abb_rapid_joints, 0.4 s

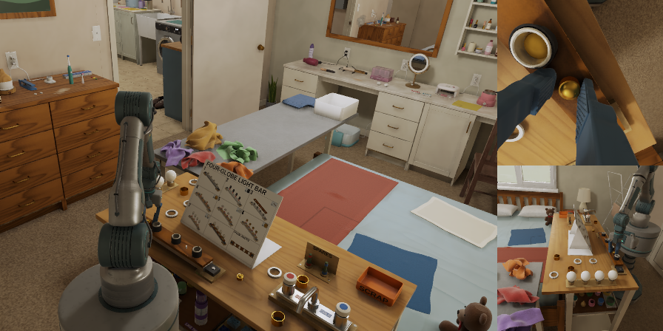R joints -43 35 118 13 26 -10, 359 340 859, -6 8 -99, -66 75 10, 30. Torso joints 187. Base. Camera -488 -788 1863, 72 52 -46, 62 -78 7
MoveAbsJ [-43.0,35.1,118.4,12.9,26.5,-9.8], vmax, fine, tool0;
g_MoveTo 30.5;
Set_torso [186.6];
Set_base [0.0,0.0,0.0];

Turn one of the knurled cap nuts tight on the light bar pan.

MoveAbsJ [-43.2,35.7,117.2,9.9,30.3,-41.1], vmax, fine, tool0;
Set_base [0.0,-0.2,0.0];
